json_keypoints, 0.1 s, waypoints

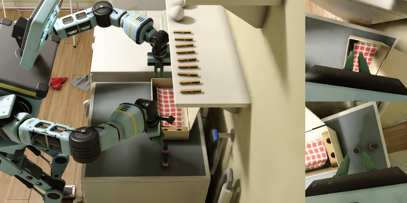R 626 -174 103, 34 -1 -94, -5 -100 -1, 40. L 627 209 128, 1 0 -100, 100 -1 1, 15. Base. Camera 539 -1135 1359, 3 68 -73, 100 -3 2
{"right": {"points": [585.4, -172.9, 215.5, 627.3, -144.4, 102.7, 624.4, -204.1, 102.4]}, "left": {"points": [625.0, 209.6, 247.7, 643.9, 209.1, 128.0, 609.4, 209.4, 127.5]}, "base": [0.0, 0.0, 0.000]}

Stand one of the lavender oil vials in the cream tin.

{"right": {"points": [585.5, -177.1, 214.9, 626.4, -147.7, 102.0, 625.5, -207.4, 101.9]}, "left": {"points": [623.0, 209.9, 246.8, 643.5, 209.0, 127.3, 609.0, 209.3, 126.3]}}
